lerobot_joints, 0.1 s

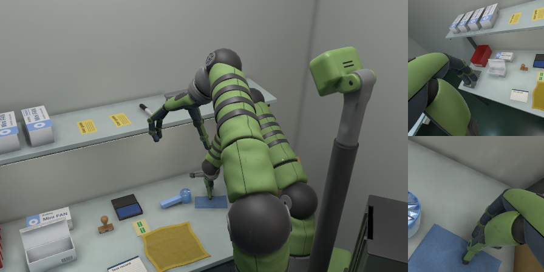R joints 38 44 -2 110 -118 36 137, 479 -615 22, -10 2 -99, 36 -93 -5, 12, tips 17 22 147, 15 64 144, 6 34 81. L joints -61 4 4 90 -42 86 60, 361 -13 708, 0 0 -100, -100 0 0, 118, tips 15 27 141, 23 -110 144, 6 -110 144. Torso joints 532. Camera 14 813 1283, 28 -80 -53, -94 -34 1
{"right_j1.pos": 38.0, "right_j2.pos": 43.6, "right_j3.pos": -2.3, "right_j4.pos": 109.5, "right_j5.pos": -118.2, "right_j6.pos": 35.7, "right_j7.pos": 136.8, "right_grip.pos": 10, "right_thumb_x.pos": 16.9, "right_thumb_y.pos": 21.6, "right_thumb_z.pos": 146.6, "right_index_x.pos": 14.8, "right_index_y.pos": 64.0, "right_index_z.pos": 143.7, "right_middle_x.pos": 6.0, "right_middle_y.pos": 33.7, "right_middle_z.pos": 81.0, "left_j1.pos": -60.7, "left_j2.pos": 4.0, "left_j3.pos": 3.7, "left_j4.pos": 89.7, "left_j5.pos": -41.8, "left_j6.pos": 86.5, "left_j7.pos": 60.5, "left_grip.pos": 100, "left_thumb_x.pos": 15.1, "left_thumb_y.pos": 27.5, "left_thumb_z.pos": 140.9, "left_index_x.pos": 23.2, "left_index_y.pos": -110.2, "left_index_z.pos": 143.8, "left_middle_x.pos": 6.1, "left_middle_y.pos": -110.3, "left_middle_z.pos": 143.7, "t1.pos": 532.4}

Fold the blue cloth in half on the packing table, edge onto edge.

{"right_j1.pos": 38.3, "right_j2.pos": 44.3, "right_j3.pos": -2.2, "right_j4.pos": 109.2, "right_j5.pos": -118.8, "right_j6.pos": 35.8, "right_j7.pos": 137.4, "right_grip.pos": 8, "right_thumb_x.pos": 15.6, "right_thumb_y.pos": 17.6, "right_thumb_z.pos": 145.1, "right_index_x.pos": 15.2, "right_index_y.pos": 63.8, "right_index_z.pos": 143.7, "right_middle_x.pos": 6.0, "right_middle_y.pos": 34.3, "right_middle_z.pos": 82.5, "left_j1.pos": -60.7, "left_j2.pos": 4.0, "left_j3.pos": 3.7, "left_j4.pos": 89.7, "left_j5.pos": -41.8, "left_j6.pos": 86.5, "left_j7.pos": 60.5, "left_grip.pos": 100, "left_thumb_x.pos": 15.1, "left_thumb_y.pos": 27.5, "left_thumb_z.pos": 140.9, "left_index_x.pos": 23.2, "left_index_y.pos": -110.2, "left_index_z.pos": 143.8, "left_middle_x.pos": 6.1, "left_middle_y.pos": -110.3, "left_middle_z.pos": 143.7, "t1.pos": 532.4}
